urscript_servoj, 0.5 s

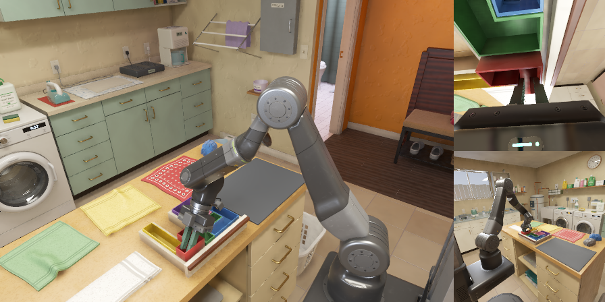R joints -13 39 89 41 49 -98, 532 173 67, 5 52 -85, -99 11 0, 17. Torso joints 468. Camera -8 695 807, 51 -72 -48, -82 -57 -3
servoj([-0.2279, 0.6844, 1.5501, 0.7203, 0.8510, -1.7068])
rq_move(216)
set_torso([0.468])

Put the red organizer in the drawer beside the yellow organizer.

servoj([-0.2302, 0.7065, 1.5536, 0.7359, 0.8303, -1.7273])
rq_move(208)
